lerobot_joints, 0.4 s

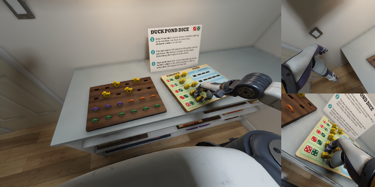R joints 82 116 -91 136 72 -47 24, 345 -427 855, -1 0 -100, 100 5 -1, 23, tips 15 27 125, 24 65 126, 6 64 125, -10 42 57, -22 41 51. L joints 119 49 -75 68 82 -96 17, 607 380 1218, 0 0 -100, -100 0 0, 96, tips 15 12 123, 21 -106 124, 4 -106 125, -13 -107 122, -28 -104 102. Torso joints 581. Base. Head -15 51. Camera 123 -19 1287, 61 -16 -78, -25 -97 0
{"right_j1.pos": 81.8, "right_j2.pos": 116.0, "right_j3.pos": -91.4, "right_j4.pos": 136.3, "right_j5.pos": 71.9, "right_j6.pos": -47.0, "right_j7.pos": 23.9, "right_grip.pos": 24, "right_thumb_x.pos": 15.4, "right_thumb_y.pos": 26.7, "right_thumb_z.pos": 124.7, "right_index_x.pos": 24.4, "right_index_y.pos": 64.8, "right_index_z.pos": 125.9, "right_middle_x.pos": 6.3, "right_middle_y.pos": 64.5, "right_middle_z.pos": 125.2, "right_ring_x.pos": -9.9, "right_ring_y.pos": 42.2, "right_ring_z.pos": 56.8, "right_little_x.pos": -22.0, "right_little_y.pos": 41.4, "right_little_z.pos": 51.1, "left_j1.pos": 118.9, "left_j2.pos": 49.3, "left_j3.pos": -74.8, "left_j4.pos": 67.6, "left_j5.pos": 81.6, "left_j6.pos": -96.3, "left_j7.pos": 17.1, "left_grip.pos": 100, "left_thumb_x.pos": 15.1, "left_thumb_y.pos": 12.0, "left_thumb_z.pos": 123.1, "left_index_x.pos": 21.1, "left_index_y.pos": -105.7, "left_index_z.pos": 124.2, "left_middle_x.pos": 4.0, "left_middle_y.pos": -106.2, "left_middle_z.pos": 125.3, "left_ring_x.pos": -12.5, "left_ring_y.pos": -106.9, "left_ring_z.pos": 121.5, "left_little_x.pos": -28.1, "left_little_y.pos": -104.4, "left_little_z.pos": 102.2, "t1.pos": 581.3, "forward.pos": 0.0, "left.pos": 0.0, "turn_left.pos": 0.0, "pan.pos": -14.6, "tilt.pos": 51.2}

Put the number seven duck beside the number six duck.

{"right_j1.pos": 84.2, "right_j2.pos": 108.4, "right_j3.pos": -83.0, "right_j4.pos": 136.1, "right_j5.pos": 74.9, "right_j6.pos": -56.9, "right_j7.pos": 29.9, "right_grip.pos": 38, "right_thumb_x.pos": 15.4, "right_thumb_y.pos": 20.7, "right_thumb_z.pos": 124.6, "right_index_x.pos": 24.4, "right_index_y.pos": 72.3, "right_index_z.pos": 125.8, "right_middle_x.pos": 6.2, "right_middle_y.pos": 72.0, "right_middle_z.pos": 125.1, "right_ring_x.pos": -9.9, "right_ring_y.pos": 40.6, "right_ring_z.pos": 61.9, "right_little_x.pos": -21.6, "right_little_y.pos": 38.7, "right_little_z.pos": 59.2, "left_j1.pos": 118.9, "left_j2.pos": 49.0, "left_j3.pos": -74.8, "left_j4.pos": 67.0, "left_j5.pos": 81.6, "left_j6.pos": -96.3, "left_j7.pos": 16.9, "left_grip.pos": 100, "left_thumb_x.pos": 15.1, "left_thumb_y.pos": 12.0, "left_thumb_z.pos": 123.1, "left_index_x.pos": 21.1, "left_index_y.pos": -105.7, "left_index_z.pos": 124.2, "left_middle_x.pos": 4.0, "left_middle_y.pos": -106.2, "left_middle_z.pos": 125.3, "left_ring_x.pos": -12.5, "left_ring_y.pos": -106.9, "left_ring_z.pos": 121.5, "left_little_x.pos": -28.1, "left_little_y.pos": -104.4, "left_little_z.pos": 102.2, "t1.pos": 579.9, "forward.pos": 0.0, "left.pos": -0.1, "turn_left.pos": 0.0, "pan.pos": -14.6, "tilt.pos": 51.2}
